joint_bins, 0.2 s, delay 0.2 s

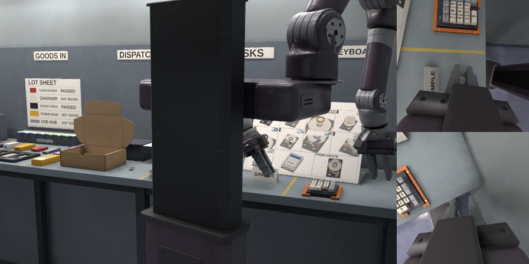R joints 20 28 58 103 -1 -28 -18, 340 -287 948, 30 -10 -95, -3 -99 10, 28. L joints -1 29 87 58 87 34 -168, 340 61 904, 5 -55 -83, -99 -10 1, 17. Torso joints 896. Base. Camera -880 -559 1245, 79 59 -15, 60 -80 0

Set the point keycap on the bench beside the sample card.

128 128 128 128 128 128 128 76 127 130 129 126 130 128 128 36 128 128 128 128
